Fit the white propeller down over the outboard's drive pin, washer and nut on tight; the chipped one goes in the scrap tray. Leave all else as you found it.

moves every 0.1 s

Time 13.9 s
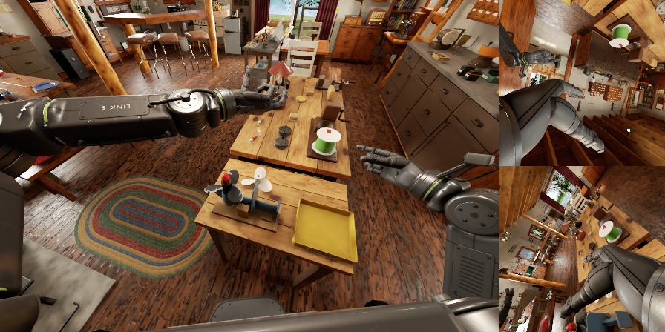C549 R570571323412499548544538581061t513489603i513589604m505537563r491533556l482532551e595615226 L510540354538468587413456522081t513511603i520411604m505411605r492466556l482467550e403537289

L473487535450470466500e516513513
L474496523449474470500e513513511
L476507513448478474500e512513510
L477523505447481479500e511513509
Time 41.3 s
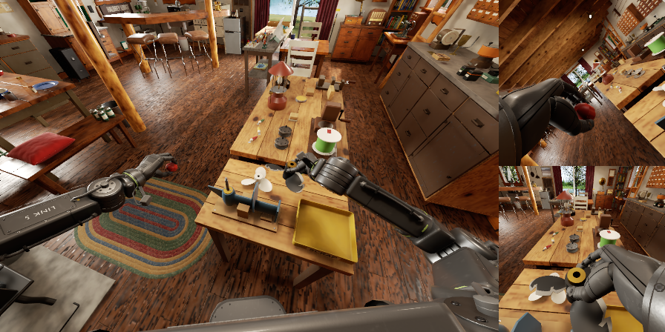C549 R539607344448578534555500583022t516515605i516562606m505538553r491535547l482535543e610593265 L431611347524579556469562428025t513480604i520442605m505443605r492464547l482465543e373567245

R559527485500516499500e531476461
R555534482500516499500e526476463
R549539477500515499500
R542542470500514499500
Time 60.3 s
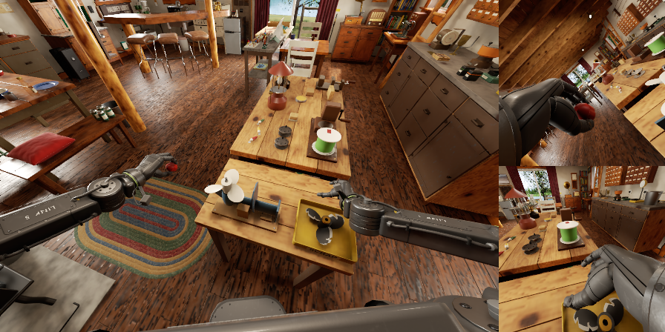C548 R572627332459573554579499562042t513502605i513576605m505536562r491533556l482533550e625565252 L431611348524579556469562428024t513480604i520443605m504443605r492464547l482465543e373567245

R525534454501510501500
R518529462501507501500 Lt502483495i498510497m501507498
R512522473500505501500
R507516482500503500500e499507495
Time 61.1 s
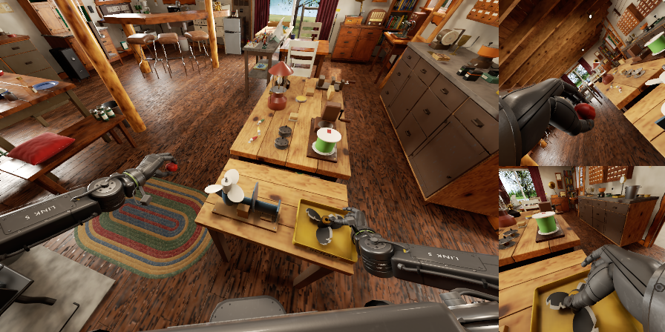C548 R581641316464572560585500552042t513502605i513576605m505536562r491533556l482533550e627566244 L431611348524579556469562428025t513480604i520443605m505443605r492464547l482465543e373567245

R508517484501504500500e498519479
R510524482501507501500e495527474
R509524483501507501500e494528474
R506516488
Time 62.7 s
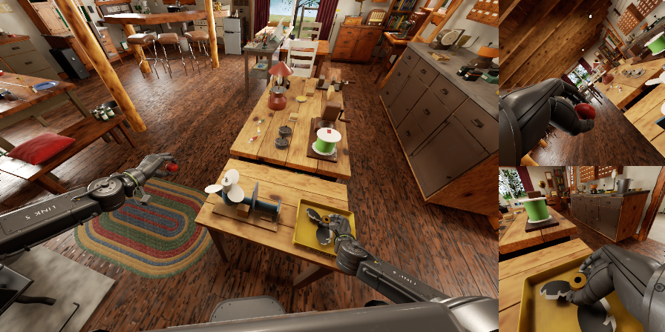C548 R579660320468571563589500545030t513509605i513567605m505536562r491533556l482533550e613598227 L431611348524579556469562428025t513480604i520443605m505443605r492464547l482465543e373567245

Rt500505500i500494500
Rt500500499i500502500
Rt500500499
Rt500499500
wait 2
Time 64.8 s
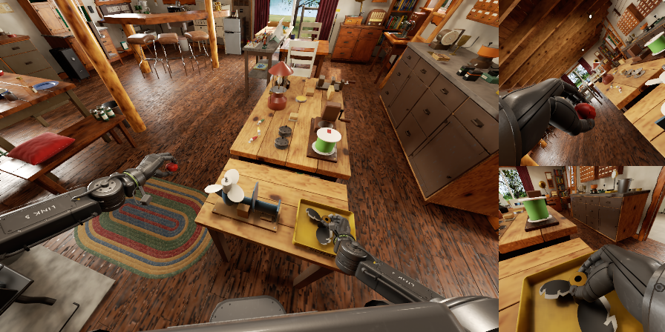C548 R579660320468571563589500545014t513520604i513558605m505536560r491534554l482533549e612599225 L431611348524579556469562428025t514480604i520443605m505443605r492464547l482465543e373567245

R499494498t501511497i501489497m500500497l501500498
R499487498t501509498i501490497m500500497r500500498l501500498
R499478499t500505499i501494499r500500498
R496470501500498500500i501495499m500500497r500500498l500500498e513483510
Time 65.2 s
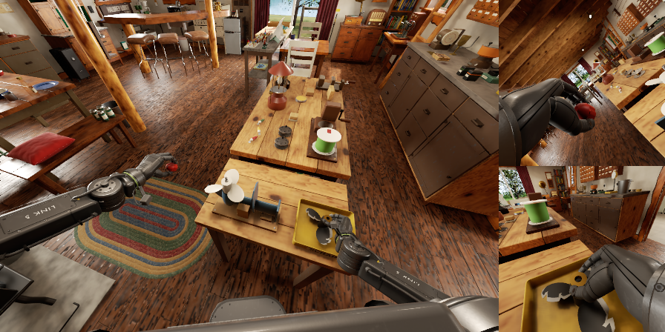C548 R579656320468571563589500545015t513520604i513558605m505536557r492534552l483533547e613597225 L431611348524579556469562428025t514480604i520443605m505443605r492464547l482465543e373567245

R490462505500495500500r500500498l500500498e515479515 Lt500483495m500506498
R482457511500492500500i501494499m500501499e515479521
R476452519501490500500t501507499i501492498m500501499r500501498l500501499e510485527
R472450527501490500500t501509499i501491498m500501499l500501499e506492531
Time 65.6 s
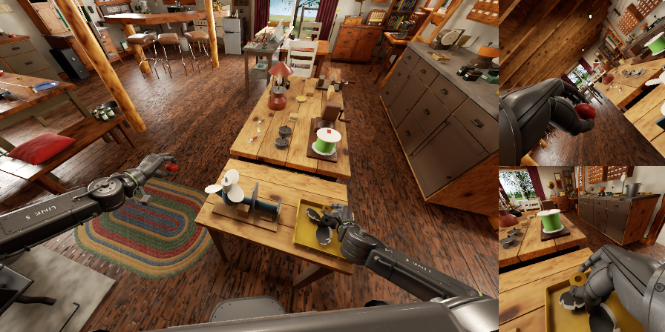C548 R574644323464571560586500551015t512520604i513558605m505537555r492534550l482534545e618591231 L431611348524579556469562428025t513480604i520443605m505443605r492464547l482465543e373567245

R471450533500490500500t501510498i501490497m500501498r500501498l500501499e501498535
R469452536500489500500t501512497i501489497l500501498e496504538
R466454536500489500500t501513497i502488497e491509540
R460457532501489500500r500501499e486514541
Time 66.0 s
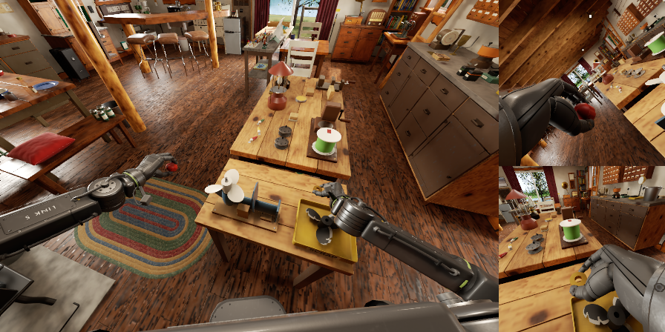C548 R563626336456571555578500562015t513520604i513558605m505538553r492535548l482535543e617592242 L431611348524579556469562428025t513480604i520443605m505443605r492464547l482465543e373567245

R454459525501489500500
R447464519501488500500
R442468515500488500500
R438475511500488500500
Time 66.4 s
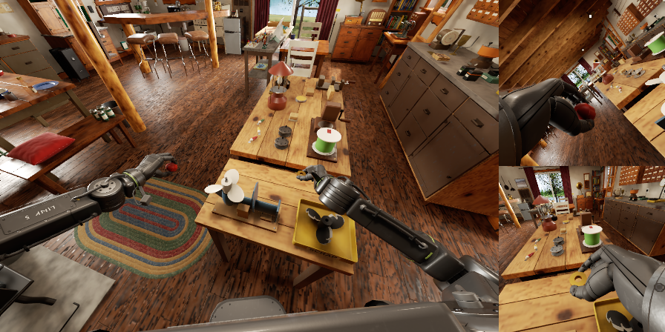C548 R546614343450571549570500572015t512520604i513558605m505538553r492536547l482535543e609599255 L431611348524579557469562428025t513480604i520443605m505443605r492464547l482465543e373567245

R435481508500488500500e462520541
R433488504501487500500e460518537
R432494501501488501500e459516533
R432498496500488501500
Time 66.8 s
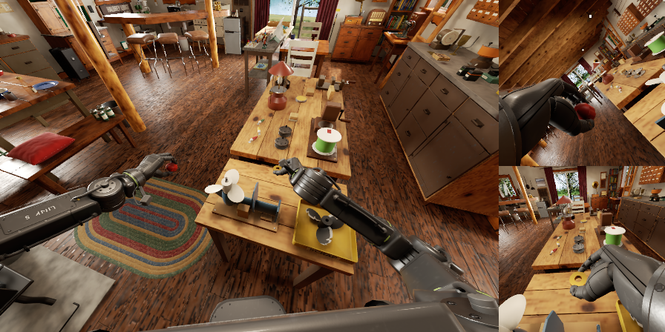C549 R524610345443571542559500580015t512520604i513558605m505538553r492536547l482535543e596606268 L431611348524579556469561428025t513480604i520443605m505443605r492464547l482465543e373567245

R432501491500488501500
R432503489500487500500
R433506490501486500500e462509518
R433508495500486500500e462505519
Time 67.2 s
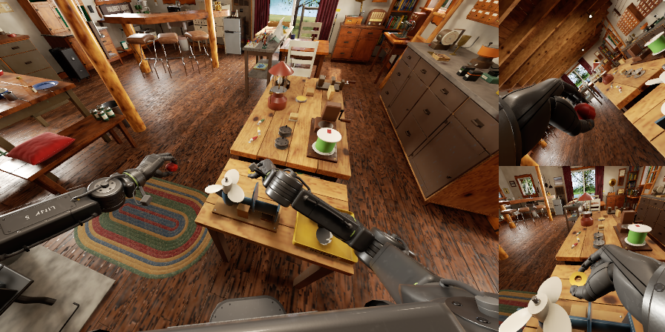C548 R502612342438571533547500588015t512520604i513558605m505538553r492536547l482535543e581611275 L432611347524579557469562428025t513480604i520443605m505443605r492464547l482465543e373567245

R434510502500487500500e460502520
R440514507500488500500e463501517
R452519508500489500500e473500512
R468518506500491500500
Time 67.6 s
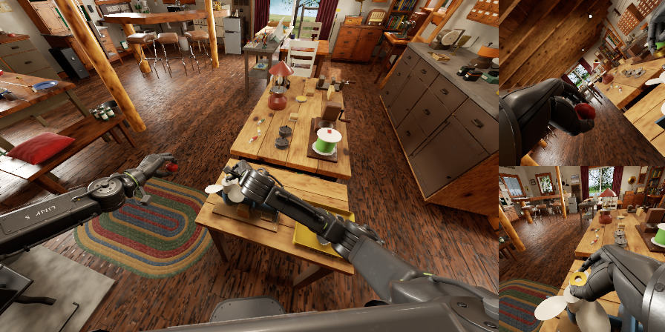C549 R483617344434571524534500594015t512520604i513558605m505538553r492536547l482535543e569612280 L432611347524579556469562428025t513480604i520443605m505443605r492464547l482465543e374567245

R483512503
hold
Rt503512497i501488497
hold
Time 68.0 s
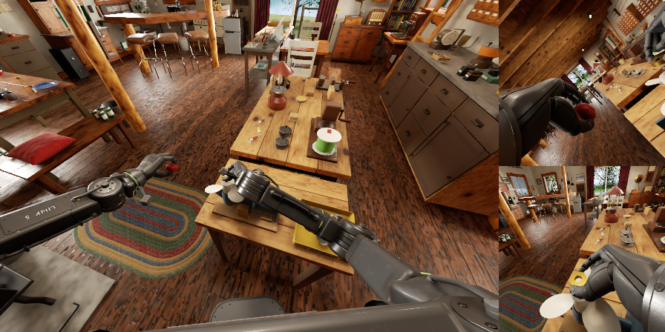C549 R480619345433571522531500595015t513520604i513558605m505538553r492536547l482535543e566612281 L432611347524579557469562428025t513480604i520443605m505443605r492464547l482465543e373567245

hold
hold
hold
R500502498
R500505498t500512497
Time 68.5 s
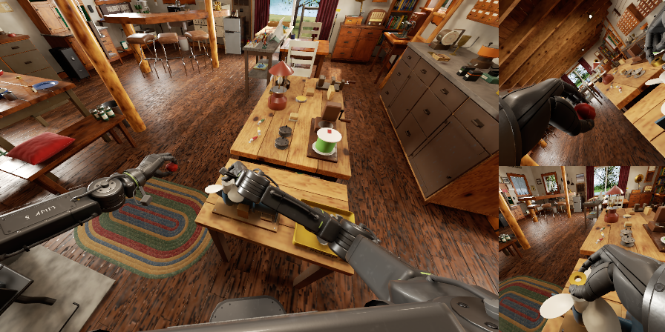C549 R480619345433571522531500595015t514520604i513558605m505538553r492536547l482535543e566612281 L432611347524579556469562428025t513480604i520443605m505443605r492464547l482465543e374567245

R500508498
R500510498
R499512498
R499514498
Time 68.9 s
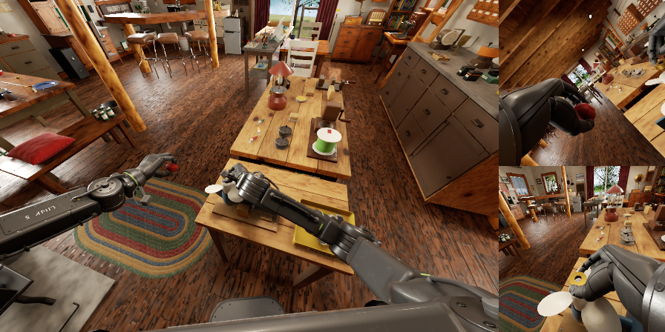C549 R480621345433571522531500595015t514520604i513558605m505538553r492536547l482535543e567613280 L432611347524579557469562428025t513480604i520443605m505443605r492464547l482465543e373567245

R499515498
R499513498
R499509498
hold
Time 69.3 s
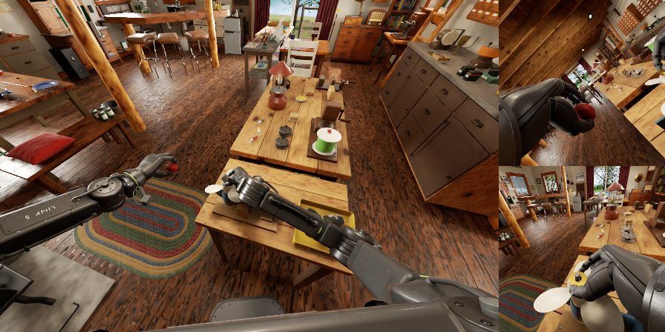C549 R480626345433571522531500595015t514520604i513558605m505538553r492536547l482535543e567615278 L432611347524579556469562428025t513480604i520443605m505443605r492464547l482465543e373567245

hold
hold
hold
Rt500506499i501494499
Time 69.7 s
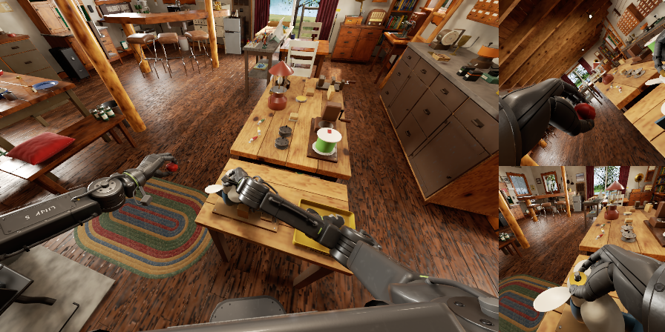C549 R480626345433571522531500595015t514521604i513558605m505538553r492536547l482535543e567615278 L432611347524579556469562428025t513480604i520443605m505443605r492464547l482465543e374567245

R499499499t500499500i500499500
Ri500501500
R499498499t500498500i500501500
R499494498t500498500i500502500
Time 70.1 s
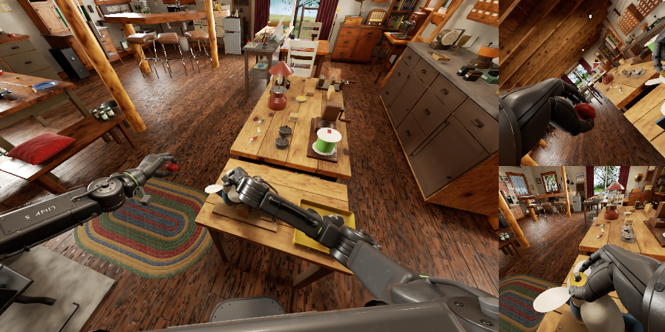C549 R480626345433571522531500595018t513518604i513560605m505538553r492536547l482535543e567615278 L432611347524579556469562428025t513480604i520443605m505443605r492464547l482465543e373567245

R499489498t500497500i500503500 L501500498
R499481498t500492500i500508500m500499503r500500501l500499503 L511499499496496500500
R501475499t500487500i500513500m500500505r500498505e503490512 L522499499490492501500
R512474503500501500500t500488500i500512500m500500505l500498505e511488511 L533500498485489502500
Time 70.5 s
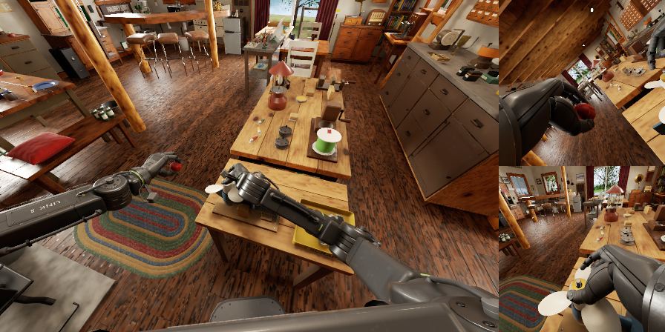C548 R480621345433571522531500595029t513511604i513568605m505537556r492535549l482534545e567613280 L435610348523581555472559424025t513480604i520443605m505443605r492464547l482465543e374565248

R526478507500502500500m500500505r500499503l500500503e521488508 L540503497482488503500
R542483512500503500500m500499504r500500502l500500502e533487502 L546504496481487504500
R552487515500503500500m500499503r500500502l500500501e542486497 L549505495481487504500
R559490517500503500500l500500501e547483494 L551504495481487503500
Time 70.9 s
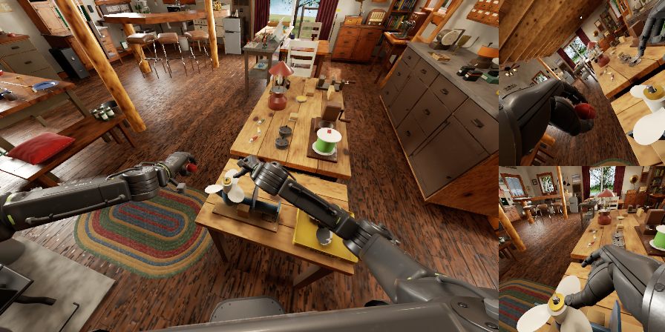C549 R495614349434571524534500594040t513503604i513575605m505537561r492534553l481534548e575610281 L451612347512592537484539409025t513480604i520443605m505443605r492464547l482465543e379561263

R561492517m500500501r500500502l501499502e548481491 L552504496482486503500
R561492517501502500500t499500500r500500502e547479490 L550503497482486503500
R560492517501503500500e544478489 L548503497482486503500
R555494516500503500500 L548505497482487503500e558491553
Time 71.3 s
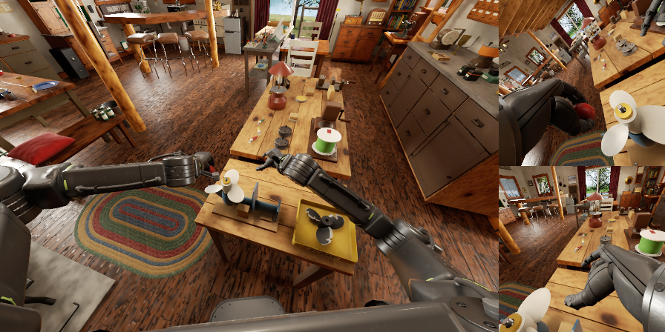C549 R515612355434571526537500593040t513503604i513575605m505537562r492534555l482533550e591603277 L468613345504598518498518402025t513480604i520443605m505443605r492464547l482465543e393560281

R546496513500504500500 L546507497482487503500e560486548
R529498507 L534513497485489502500e554484538
R514499502 L519517498488491502500e541487526
R503499500 L506514498e526492515
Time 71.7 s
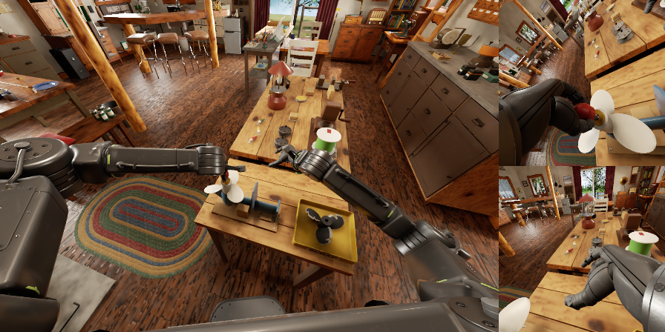C549 R524611358435570528540500592040t513503604i513575605m505537562r492534555l482533550e598599274 L478617344501600503509503400025t513480604i520443605m505443605r492464547l482465543e407555293

Le517497509
L498503499499499500500
hold
hold
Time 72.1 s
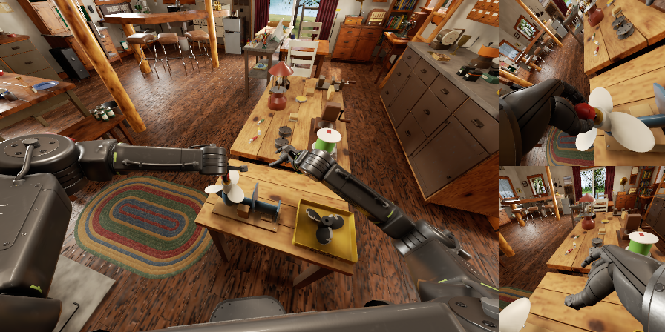C549 R525611358435570528540500592040t513503604i513575605m505537562r492534555l482533550e598599274 L479620345500600500512500401025t513480604i520443605m505443605r492464547l482465543e410554295

hold
L499500498
hold
R498500498
hold
R498501498
hold
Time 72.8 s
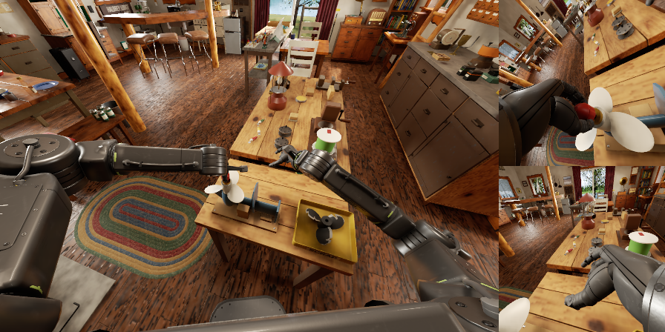C549 R525611358435571528540500592040t513503604i513575605m505537562r492534555l482533550e598599274 L479620345500600500512500401025t513480604i520443605m505443605r492464547l482465543e410554294

R498500498
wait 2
L499502499
L498505499e510500505
L498507499e509496505
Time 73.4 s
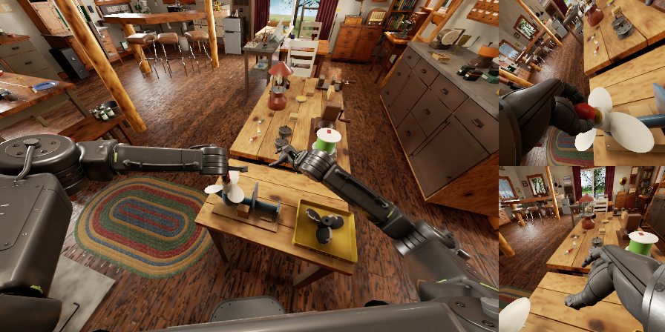C549 R525611358435571528540500592040t513503604i513575605m505537562r492534555l482533550e598599274 L479620345500600500512500401025t513480604i520443605m505443605r492464547l482465543e411555295

L498507499e512496506
L499506499
L499505499500503500500
L499503498500522500500
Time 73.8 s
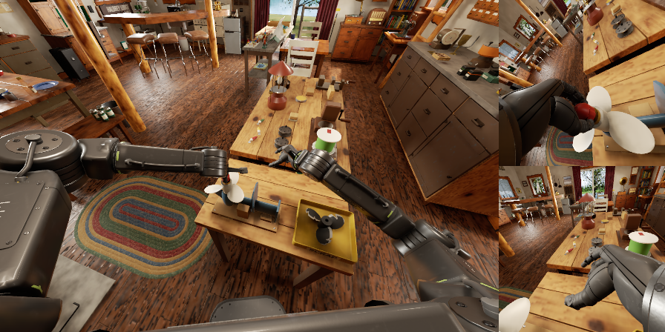C549 R525611358435571528540500592040t513503604i513575605m505537562r492534555l482533550e598599274 L478622345500600500511500401025t513480604i520443605m505443605r492464547l482465543e411553295

L498502498500543500500
L498501498500559500500
L498500497500562499500
L498499498501546499500
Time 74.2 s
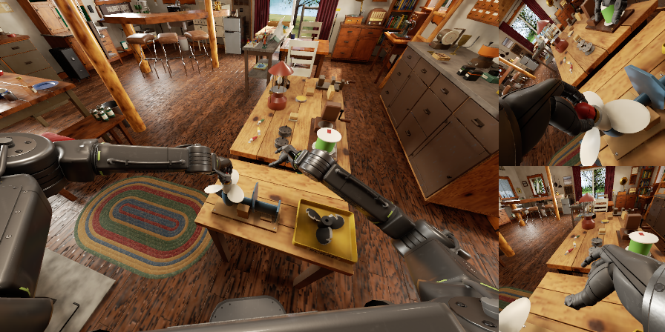C549 R525611358435571528540500592040t513503604i513575605m505537562r492534555l482533550e598599274 L479623345499600499457498410025t513479604i520442605m505442605r492464547l482465543e404551291

Lt501485497i498512497m500509498
L499499499501510499500
hold
Lt499484495m500507497
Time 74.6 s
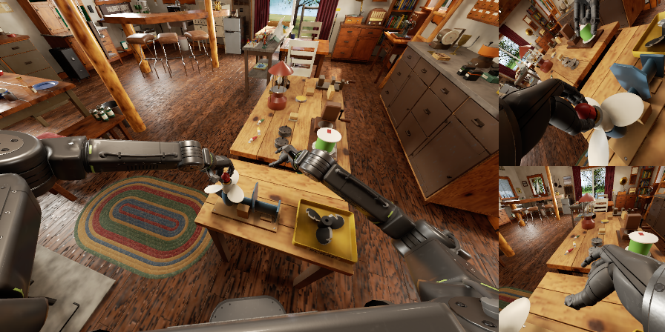C549 R525611358435570528540500592040t513503604i513575605m505537562r492534555l482533550e598599274 L479622345500600500438500421025t514480605i519443605m505443606r492464547l482465543e402549290

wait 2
Lt499491498i499505498m500503499
L498499497t500500501i500501500m500500501
Lt500501500i500499500m500499500
Lt500502500i500499500m500499500
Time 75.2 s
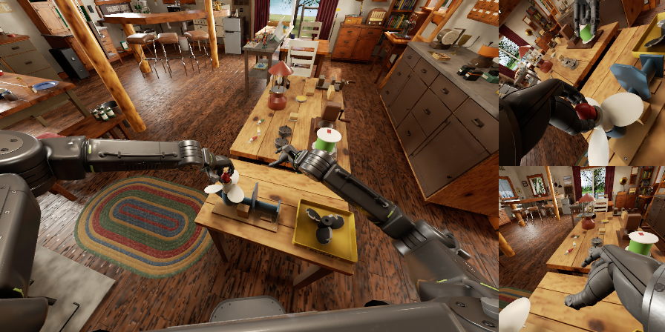C549 R525611358435571528540500592040t513503604i513575605m505537562r492534555l482533550e598599274 L478622345500600500438500422028t514482605i520440605m505441606r492464547l482465543e402549289

Lt500502500i500498500m500498500
L499500498t500503500i500498500m500498500
L499500498t500507500i500492500m500491499r500500501l500501503
Lt499506500r500502505
Li500495500l500502505
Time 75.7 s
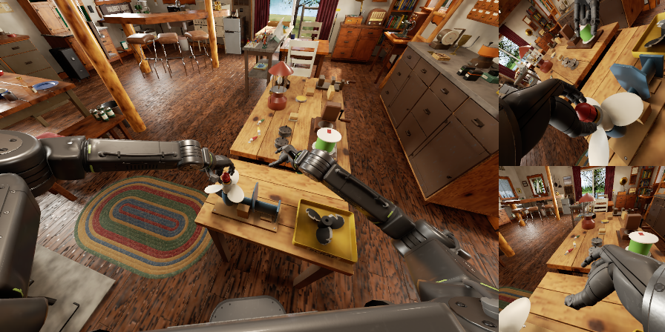C549 R525611358435571528540500592040t513503604i513575605m505537562r492534555l482533550e598599274 L478622345500600500438500422041t514487605i520434605m505434605r492465549l482466545e402549290

Lm500499500r500501503l500501502
L501500492r500500502l500500501
L504500481t499500500r500500502l501500501
L503501473e500503500
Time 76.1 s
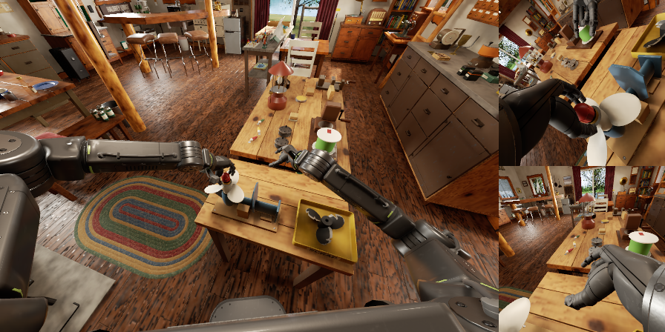C549 R525611358435571528540500592040t513503604i513575605m505537562r492534555l482533550e598599274 L479622343500600500438500422044t513489605i520432605m505433605r492466553l482467547e402549289

L500501470r500500502e497502498
L492501473r500500502l500500501e493500495
L483501479l500500501e491500493
L476501488m499508499l500500502e489499491
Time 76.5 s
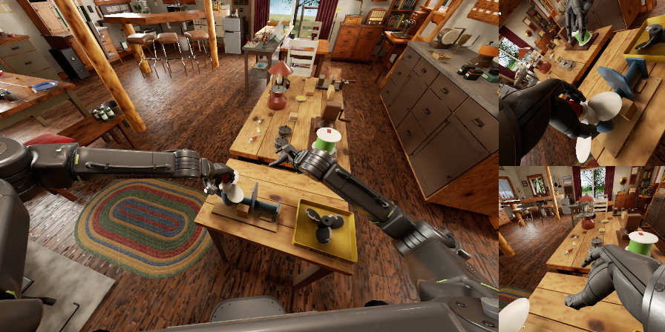C549 R524611358435570528540500592040t513503604i513575605m505537562r492534555l482533550e597599274 L478622335500600500438500422047t513489605i520432605m507426606r492466555l482467549e397550286

L473501499m498509499e493497494
L473501510m497509499e498496498
L475502519e504495503
L481504526e509497508
